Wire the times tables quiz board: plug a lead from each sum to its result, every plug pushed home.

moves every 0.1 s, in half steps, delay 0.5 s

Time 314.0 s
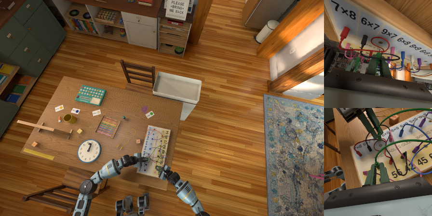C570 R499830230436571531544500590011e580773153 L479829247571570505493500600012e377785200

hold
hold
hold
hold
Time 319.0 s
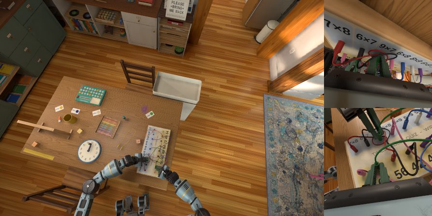C570 R498840230435569532544500590011e579775156 L479839246567574504493500600012e380790199

hold
hold
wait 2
R499496498
R499490498500500500478
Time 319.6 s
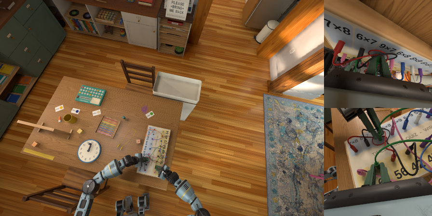C570 R498840230435568532544500590020e579775156 L479839246567574504493500600012e380790199

hold
R500496500
hold
hold
R500502500500500500500
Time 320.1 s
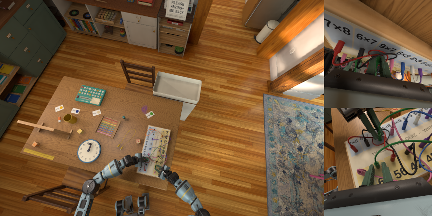C570 R498839230435569532544499590021e580775155 L479839246567574505493500600012e380790199

R500506500
R500512500
R500516500
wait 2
R500508500
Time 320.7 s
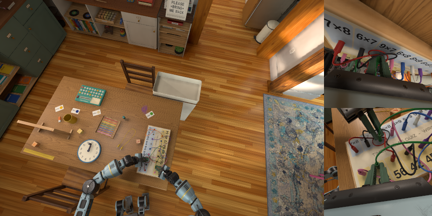C570 R498839230435569532544500590011e580775155 L479839246567574505493500600012e380790199

R500500500
R500498500
hold
hold
